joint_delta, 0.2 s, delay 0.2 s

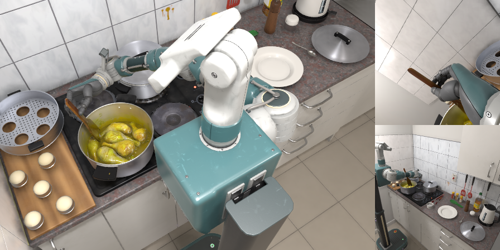R joints 78 -2 -123 37 26 82 147, 494 202 245, -91 42 -1, 42 91 7, 2, tips 18 40 124, 26 58 125, 6 55 125, -10 43 56, -22 42 51. Torso joints 884. Base. Camera -227 243 1084, 49 -30 -82, -52 -85 -1

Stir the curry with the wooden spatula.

R499500500499500501500498t496528486i496487495m499485492r500500500l500500500 B500500500
